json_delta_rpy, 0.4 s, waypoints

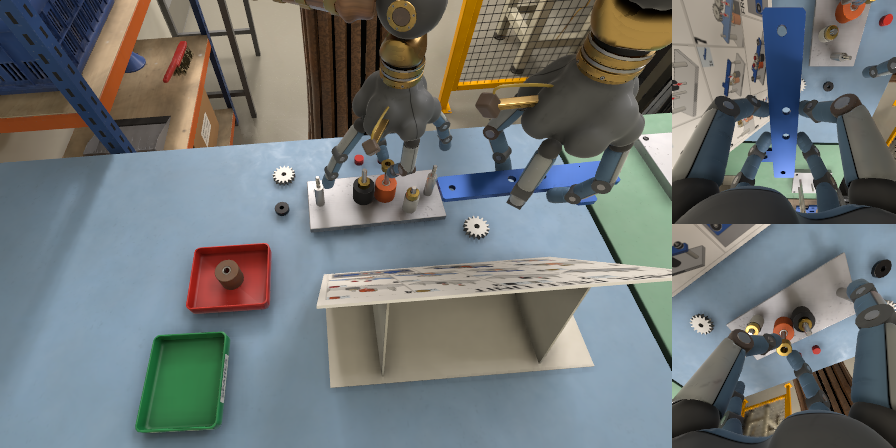R 546 -132 119, 0 -1 -100, -99 -14 0, 18, tips 0 -18 179, 116 0 177, 0 19 179, -116 0 177. L 699 24 209, 0 0 -100, -79 -61 0, 55, tips 0 38 179, 37 -1 178, 1 -37 178, -37 1 178. Base. Camera 961 -308 630, -52 9 -85, 22 97 -3

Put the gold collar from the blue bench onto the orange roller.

{"right": {"position": {"x": -0.4, "y": 0.8, "z": -2.8}, "rotation": {"roll": 0.1, "pitch": 0.3, "yaw": -0.5}, "grip": 0.02, "thumb": {"thumb_x": 0.0, "thumb_y": 7.5, "thumb_z": -4.5}, "index": {"index_x": -0.4, "index_y": 0.0, "index_z": 0.2}, "middle": {"middle_x": 0.0, "middle_y": -12.1, "middle_z": -6.2}, "ring": {"ring_x": -0.1, "ring_y": 0.0, "ring_z": -0.3}}, "left": {"position": {"x": -0.5, "y": -0.3, "z": 1.0}, "rotation": {"roll": -0.1, "pitch": -0.1, "yaw": 0.5}, "grip": 0.21, "thumb": {"thumb_x": 1.0, "thumb_y": -10.0, "thumb_z": -4.0}, "index": {"index_x": -12.7, "index_y": 9.0, "index_z": -5.1}, "middle": {"middle_x": -8.4, "middle_y": 12.9, "middle_z": -4.8}, "ring": {"ring_x": 11.2, "ring_y": -8.9, "ring_z": -4.2}}, "base": {"forward": 0.3, "left": 0.3, "turn_left": 0.0}}
